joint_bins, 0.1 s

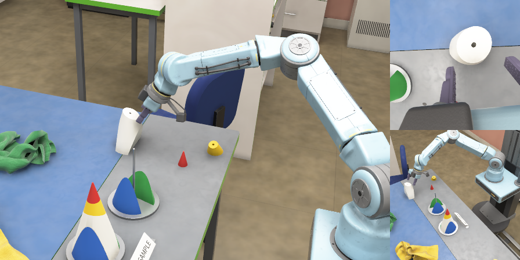R joints 56 65 70 82 127 -54 -154, 709 -207 940, 49 7 -87, 16 -99 0, 72. Torso joints 498. Camera 281 1021 1722, 18 -83 -53, -97 -25 7

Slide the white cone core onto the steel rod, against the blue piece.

124 132 127 121 128 127 126 255 128
